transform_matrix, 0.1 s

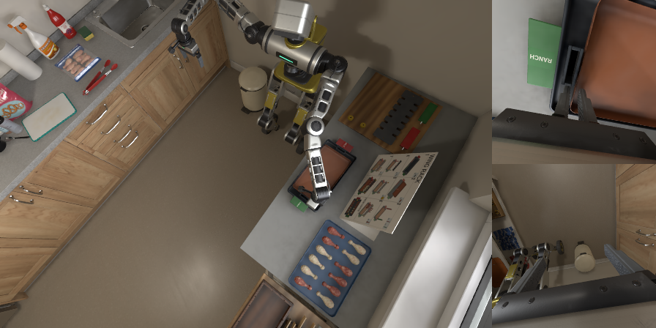R 308 -458 282, 0 0 -100, 0 -100 0, 110. L 546 465 25, 0 1 -100, -100 8 1, 16. Base. Camera 858 397 1281, -21 -26 -94, -58 81 -9
right matrix: 1.000 0.000 0.001 0.308 0.000 -1.000 -0.001 -0.458 0.001 0.001 -1.000 0.282; gripper: 0.110
left matrix: -0.078 -0.997 -0.005 0.546 -0.997 0.078 0.006 0.465 -0.005 0.005 -1.000 0.025; gripper: 0.016
base: 0.000 0.000 0.000

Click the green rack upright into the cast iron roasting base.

left matrix: -0.078 -0.997 -0.007 0.546 -0.997 0.078 0.006 0.465 -0.006 0.007 -1.000 0.030
